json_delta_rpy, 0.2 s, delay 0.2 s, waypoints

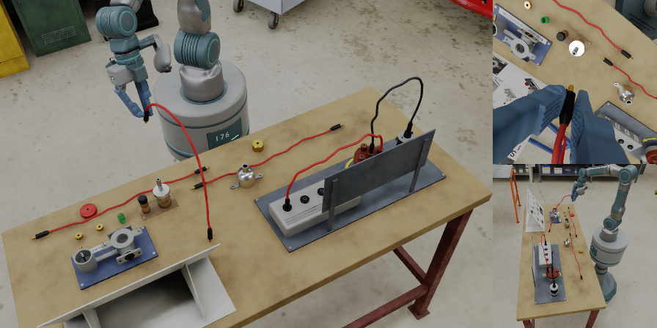R 301 -305 350, 29 -3 -96, -18 98 -9, 12. Base. Camera 1316 -593 1212, -59 34 -73, 55 83 -6

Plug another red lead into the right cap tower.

{"arm": {"position": {"x": 23.5, "y": 51.4, "z": 0.3}, "rotation": {"roll": 3.6, "pitch": -6.1, "yaw": -3.7}, "grip": 0.00}, "base": {"forward": 0.3, "left": -0.4, "turn_left": 0.0}}
